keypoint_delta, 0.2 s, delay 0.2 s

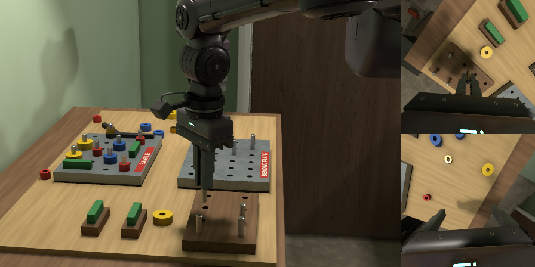R 32 403 1581, 0 100 0, -40 0 92, 110. L 6 422 970, 0 100 0, -54 0 84, 8. Base. Camera 523, 0 33 94, 100 0 0

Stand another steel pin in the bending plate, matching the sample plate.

R499501502500500499500500499 L508496597505499493496499506 B500500500
